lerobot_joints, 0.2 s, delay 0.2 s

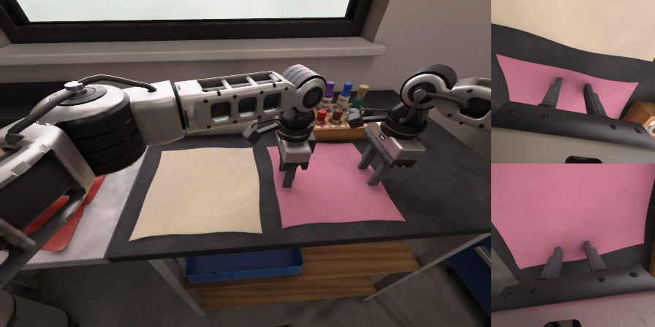R joints 73 73 -75 108 -93 89 -49, 400 -346 14, 0 3 -100, 99 -10 0, 42. L joints 87 -14 -92 62 89 -87 -20, 421 -147 14, 0 -2 -100, 99 -11 0, 41. Torso joints 372. Base. Head -8 45. Camera 119 -11 368, 70 -10 -71, -14 -99 0
{"right_j1.pos": 73.3, "right_j2.pos": 73.1, "right_j3.pos": -75.0, "right_j4.pos": 108.3, "right_j5.pos": -93.2, "right_j6.pos": 89.3, "right_j7.pos": -49.4, "right_grip.pos": 38, "left_j1.pos": 87.4, "left_j2.pos": -14.3, "left_j3.pos": -91.5, "left_j4.pos": 61.5, "left_j5.pos": 88.6, "left_j6.pos": -87.3, "left_j7.pos": -20.2, "left_grip.pos": 37, "t1.pos": 372.0, "forward.pos": 0.0, "left.pos": 0.0, "turn_left.pos": 0.0, "pan.pos": -7.9, "tilt.pos": 45.0}

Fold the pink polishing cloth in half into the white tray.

{"right_j1.pos": 72.9, "right_j2.pos": 72.9, "right_j3.pos": -75.2, "right_j4.pos": 107.9, "right_j5.pos": -93.3, "right_j6.pos": 88.7, "right_j7.pos": -49.7, "right_grip.pos": 32, "left_j1.pos": 87.3, "left_j2.pos": -14.7, "left_j3.pos": -91.9, "left_j4.pos": 61.1, "left_j5.pos": 88.3, "left_j6.pos": -87.3, "left_j7.pos": -20.3, "left_grip.pos": 29, "t1.pos": 371.5, "forward.pos": 0.0, "left.pos": 0.0, "turn_left.pos": 0.0, "pan.pos": -7.9, "tilt.pos": 45.0}
